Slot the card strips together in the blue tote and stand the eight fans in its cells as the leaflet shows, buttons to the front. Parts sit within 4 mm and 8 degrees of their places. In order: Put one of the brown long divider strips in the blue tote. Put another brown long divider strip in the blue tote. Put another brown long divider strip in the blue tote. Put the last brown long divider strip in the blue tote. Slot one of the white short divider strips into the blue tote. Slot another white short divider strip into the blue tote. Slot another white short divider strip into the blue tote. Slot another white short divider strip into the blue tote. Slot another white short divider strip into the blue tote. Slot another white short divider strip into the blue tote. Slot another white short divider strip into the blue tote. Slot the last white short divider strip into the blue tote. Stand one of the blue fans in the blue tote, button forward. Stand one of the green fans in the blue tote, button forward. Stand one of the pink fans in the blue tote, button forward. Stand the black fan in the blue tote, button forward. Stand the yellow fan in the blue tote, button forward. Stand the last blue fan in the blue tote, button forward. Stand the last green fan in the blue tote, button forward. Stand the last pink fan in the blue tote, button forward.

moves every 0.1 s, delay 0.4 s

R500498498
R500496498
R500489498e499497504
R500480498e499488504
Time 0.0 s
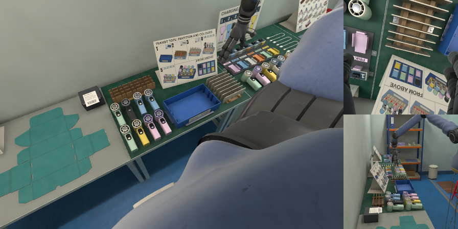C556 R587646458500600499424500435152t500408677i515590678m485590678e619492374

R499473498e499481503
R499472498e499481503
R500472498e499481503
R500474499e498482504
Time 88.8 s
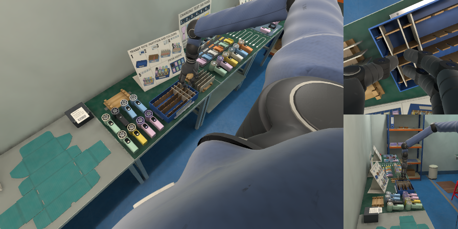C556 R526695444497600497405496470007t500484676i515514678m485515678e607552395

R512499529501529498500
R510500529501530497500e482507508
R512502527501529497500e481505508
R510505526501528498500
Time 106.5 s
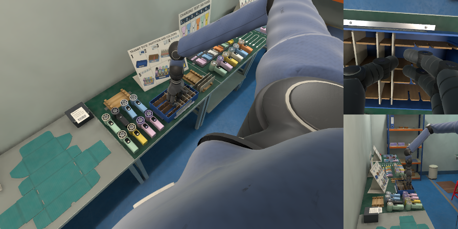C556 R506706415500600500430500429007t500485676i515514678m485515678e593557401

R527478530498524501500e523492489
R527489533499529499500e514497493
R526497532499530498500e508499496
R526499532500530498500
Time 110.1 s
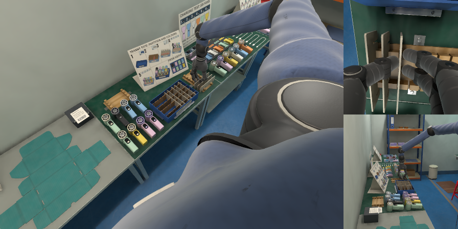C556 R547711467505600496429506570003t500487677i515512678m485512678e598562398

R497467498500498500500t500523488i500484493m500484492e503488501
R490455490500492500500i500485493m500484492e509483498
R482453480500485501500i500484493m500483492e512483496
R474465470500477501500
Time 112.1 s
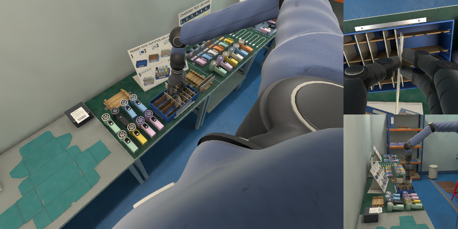C556 R505690415499600500421499439000t500489676i515509677m485509677e599551399

hold
hold
R501500499498499501500
R501502499498499502500
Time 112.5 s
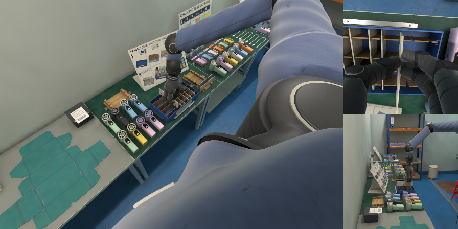C556 R501693409498600499430498429000t500489676i515509677m485509677e595552401

R502506500498499502500
R501509499
R500513499
R499515498
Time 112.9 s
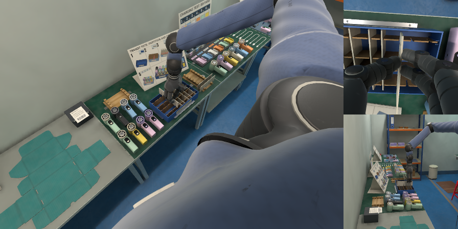C556 R501693410497600498430497429000t500489676i515509677m485509677e596551400

R499516499
R499515499
R500513498
R501509498
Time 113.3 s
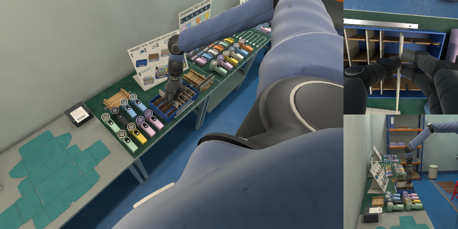C556 R501697410496600496431494428000t500489676i515509677m485509677e596553400

R500504499
hold
hold
R500498499501500500500
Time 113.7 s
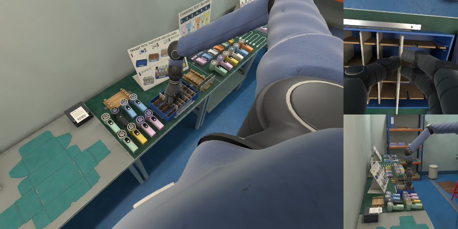C556 R501704410496600496431494428000t500489676i515509677m485509677e594556401

hold
hold
Rt500516492i500488494m500487494
Rt500505498i500496498m500496498
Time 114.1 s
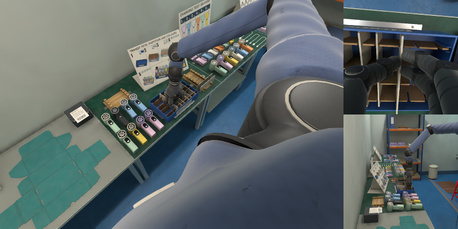C556 R501705410495600496431494428000t500489676i515509677m485509677e593557401

Rt500499500i500501500m500501500
Rt500498500i500502500m500502500
Rt500497500i500503500m500503500
hold
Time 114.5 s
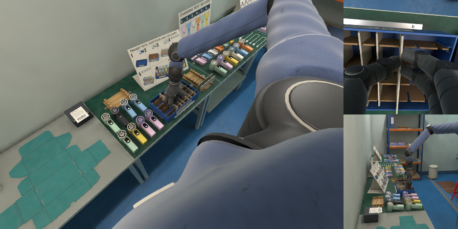C556 R501705410495600497431495428000t500489676i515509677m485509678e593557401

hold
Ri500501500m500502500
R500498498t500499500i500501500
R498491497502501497500e494496503
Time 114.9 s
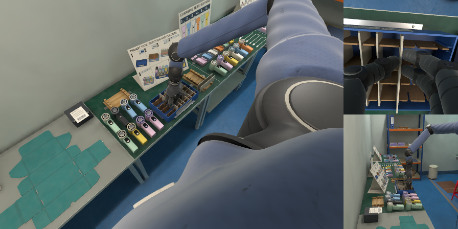C556 R501705410495600497431495428003t500486676i515512677m485512678e593557401

R496485495503502495500i500501500e489494505
R492486493503501496500e489496505
R492493491e491498504
R495504493
R497511496
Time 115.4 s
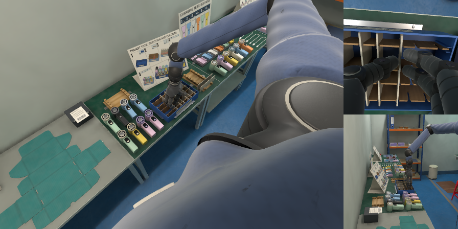C556 R501704410497600498430496428006t500485676i515513677m485514678e592557401

R499512497
R500504499
R504487503499501502500
R510473508498503503500
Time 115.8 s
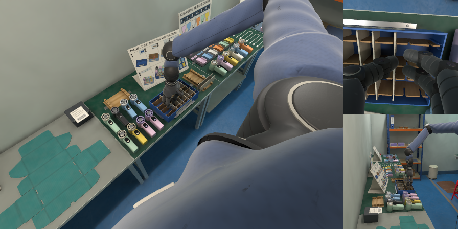C556 R499702408500600501430500429007t500485676i515514678m485514678e589555403

R520468518498511503500
R529473527498519502500e533489486
R535484533499526500500e528494487
R535494535499529499500e520499490
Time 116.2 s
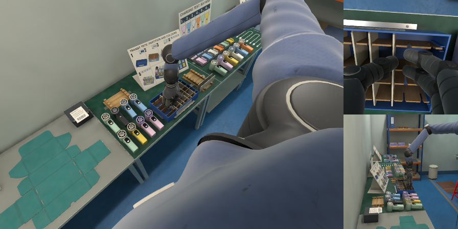C556 R499704407500600500429500429007t500485676i515514678m485514678e589556402

R534499534500530498500e515502492
R533499533500530498500e513501493
R534499533501531498500e511501494
R535499533501531498500
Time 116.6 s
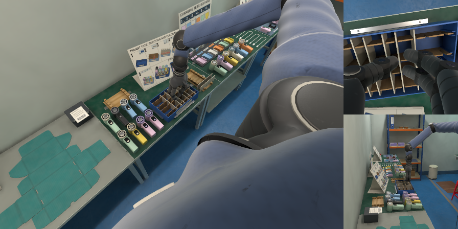C556 R510693419496600498414496448007t500485676i515514678m485514678e603552397

R535498533501530498500
R534498533500530498500
R534499533500530497500
R534499534500530497500e496501502
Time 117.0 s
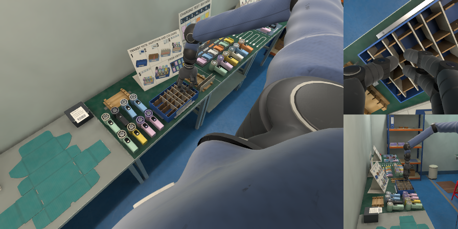C556 R524694433498600498401498490007t500485676i515514678m485514678e609552393

R533503532501529498500
R530507530501527498500
R523515521501520498500
R514518513501513499500
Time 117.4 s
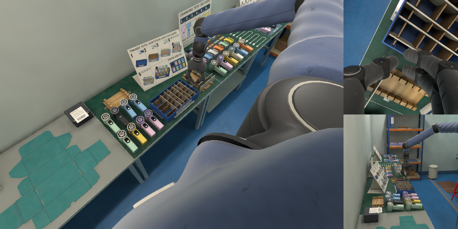C556 R538694448500600498406501534007t500485676i515514678m485514678e612553392

R506513505501506499500
hold
R500498499501500500500
hold
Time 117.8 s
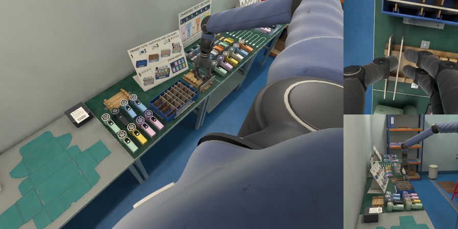C556 R551699460502600497425503566007t500485676i515514678m485514678e610556392

R500499498
R499505499499500499500
R499510499498500498500
R499512499
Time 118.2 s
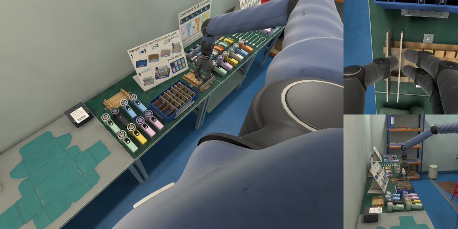C556 R552703462503600497429504570007t500485676i515514678m485514678e609557393

R499511499500500499500
R500508499
R499506499
hold
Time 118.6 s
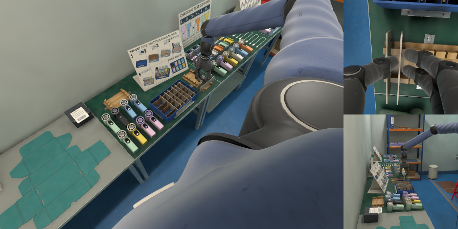C556 R552705462504600496429505570007t500485676i515514678m485514678e606559394

R499500499
hold
hold
hold
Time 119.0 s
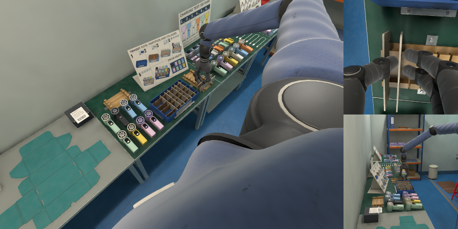C556 R552710462505600496429506570007t500485676i515514678m485514678e604561395

R500498498t500504500i500496500m500496500
R501498497
Rt500504500m500496500
Rt500504500i500496500m500495500
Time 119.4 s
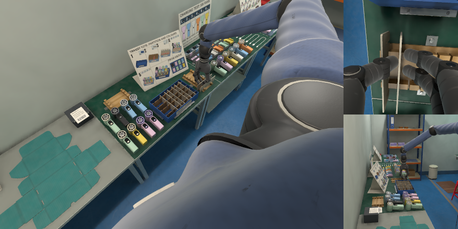C556 R552710462505600496429506570007t500485676i515514678m485514678e604561395

R500498498t500503499i500498499m500497499
R500495498t500511495i500492497m500491496
R499482499t500519489i500486493m500485492
R497467498500499500500t500521488i500484492m500484491
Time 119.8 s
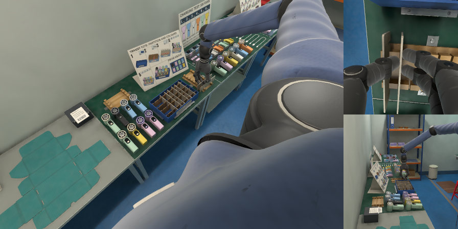C556 R552710462505600496429506570001t500488676i515511678m485511678e604561395

R489455490500493500500t500521489i500484493m500483492
R480452481500485501500i500484493e510482496
R470465470500477501500
R464482463499471501500
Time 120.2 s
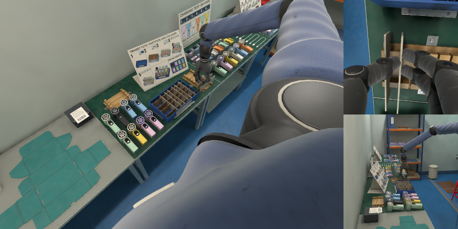C556 R552708462504600496429506570000t500489676i515510677m485510678e605560394

R460495459499469501500
R460498459499469502500
R461499457500468502500e492498505
R461498457500468502500
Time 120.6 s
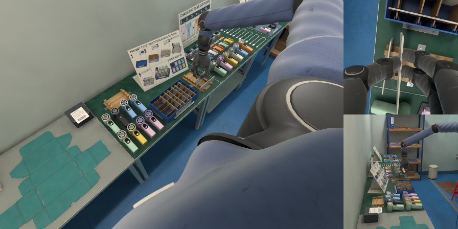C556 R545691456504600498417504555000t500490675i515509677m485509677e611553392

R461497457500468502500
R462497458499469502500
R461498458499469502500
R461498459499469502500e481500510
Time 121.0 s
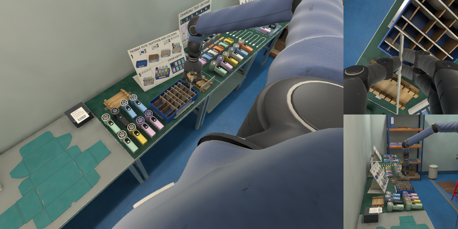C556 R529690439502600499401502513000t500490675i515509677m485509677e610552393

R462498460500470502500e480500510
R465499463500472502500e478501510
R474507470499478501500e482506508
R482512479499485501500e486508506
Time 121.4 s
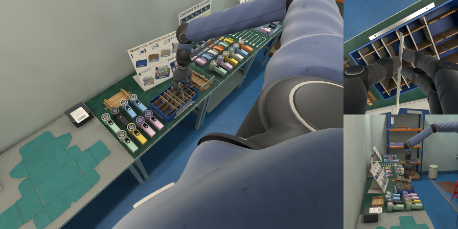C556 R513689422500600500405500468000t500490675i515509677m485509677e604553396

R491509489500493501500e494504503
R498503495500498501500
hold
R500498499
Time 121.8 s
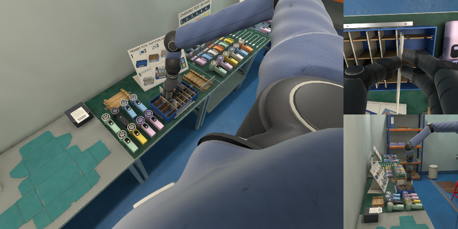C556 R499691407498600500425498433000t500490675i515509677m485509677e595554401

hold
hold
hold
hold
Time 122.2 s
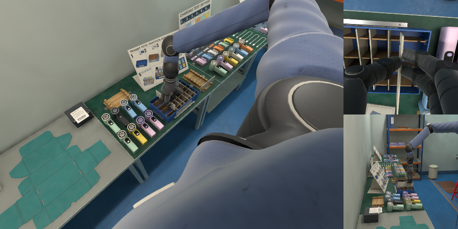C556 R497693405497600499430497429000t500490675i515509677m485509677e593554401

hold
R500501499498500501500
R500505500497499501500
R500508500497499501500
R500510498
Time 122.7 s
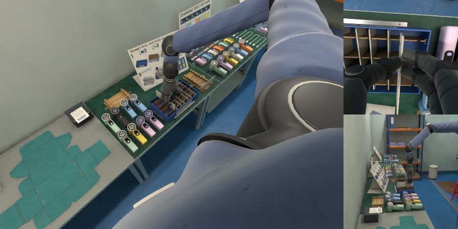C556 R496693405497600499430497429000t500490675i515509677m485509677e593554401

R500512498
R499514499
R499515499
R500515498
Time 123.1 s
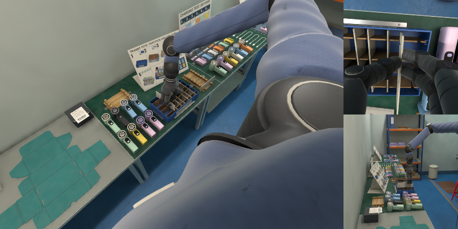C556 R496695405496600496430494428000t500490675i515509677m485509677e593555401

R500512499
R500510499
hold
Rt500520490i500483492
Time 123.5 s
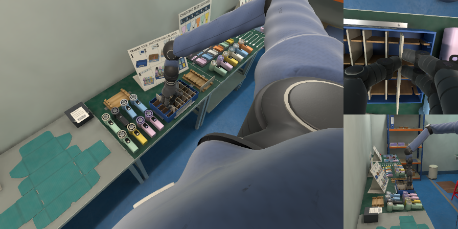C556 R496702405496600495430494428000t500490675i515509677m485509677e591558402

R500498498
hold
R500499499
hold
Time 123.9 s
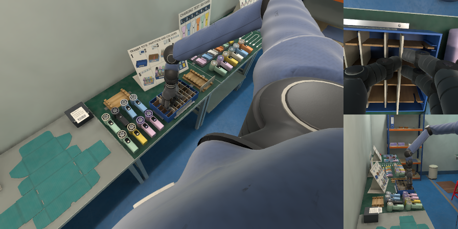C556 R496707405496600495430494428000t500490675i515509677m485509677e590560402

Rt500510496i500491497m500491497
Rt500501500i500499500m500499500
Rt500499500i500501500m500501500
Rt500498499i500503499m500503499
Ri500502499m500502499
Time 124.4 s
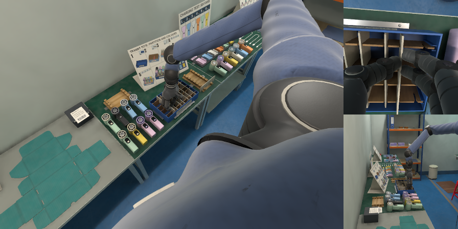C556 R496707405496600495430494429000t500490675i515509677m485509677e590560402

hold
hold
Rt500499500
R499494497502500499500t500498501i500501501m500501501e496495502
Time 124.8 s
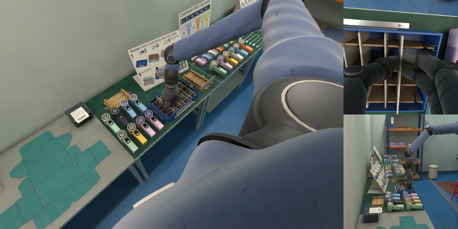C556 R496707405496600495430494429001t500488676i515511678m485511678e590560402

R497487496504501496500e492494504
R495484494505501496500t500498501i500502501m500502501e490495504
R492489491
R493499491
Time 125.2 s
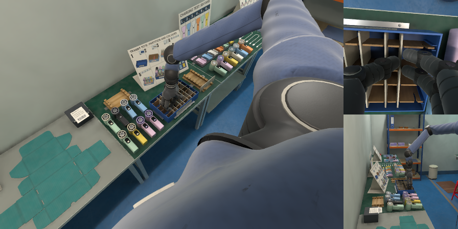C556 R496707405496600495430494429003t500487675i515513677m485513677e590560402

R495509494
R499513497
R500509498
R502496501499500500500
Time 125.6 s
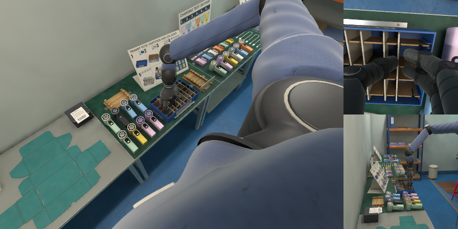C556 R495702404499600500430500429007t500485676i515514678m485514678e587558403

R506479505498501502500
R516469513497506503500
R529470523497515502500e539485486
R537478531498523501500e537487485
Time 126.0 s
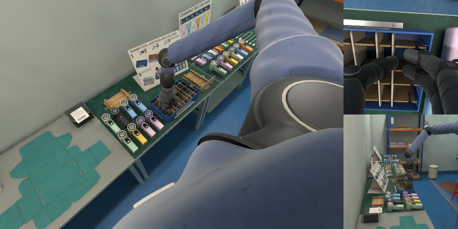C556 R494707402500600500430500429007t500485676i515514678m485514678e584561404

R540489534499528499500
R541497534500530498500
R541500534500531497500
R541499534501531497500
